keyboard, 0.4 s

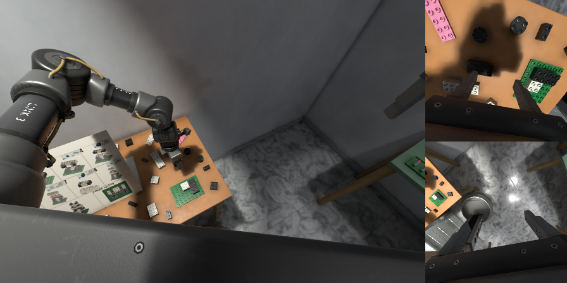R 381 216 213, 0 100 0, 100 0 8, 110. L -161 665 341, 0 100 -1, 53 0 -85, 72. Camera 738, 0 83 55, 100 0 0

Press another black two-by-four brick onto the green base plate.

L> a19 f20 w24 q1
